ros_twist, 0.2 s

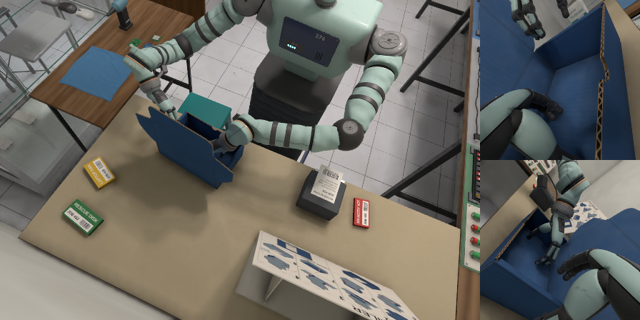R 514 -277 96, 19 16 -97, 33 92 22, 65, tips 12 1 104, 17 78 105, 3 78 105. L 520 -120 14, -2 -3 -100, -65 76 -1, 66, tips 12 1 104, 18 -78 105, 3 -78 104. Base. Camera 929 127 905, -45 -15 -88, -47 88 9

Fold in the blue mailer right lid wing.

right_twist: {linear: {x: 0.006, y: -0.048, z: 0.028}, angular: {x: 0.41, y: 0.32, z: -0.48}}
right_gripper: {position: 0.066}
right_thumb: {thumb_x: 0.000, thumb_y: 0.000, thumb_z: 0.000}
right_index: {index_x: 0.000, index_y: 0.000, index_z: 0.000}
right_middle: {middle_x: 0.000, middle_y: 0.000, middle_z: 0.000}
left_twist: {linear: {x: 0.000, y: 0.000, z: 0.000}, angular: {x: 0.00, y: 0.00, z: 0.00}}
left_gripper: {position: 0.065}
left_thumb: {thumb_x: 0.000, thumb_y: 0.000, thumb_z: 0.000}
left_index: {index_x: 0.000, index_y: 0.000, index_z: 0.000}
left_middle: {middle_x: 0.000, middle_y: 0.000, middle_z: 0.000}
cmd_vel: {linear: {x: 0.000, y: 0.000}, angular: {z: 0.00}}
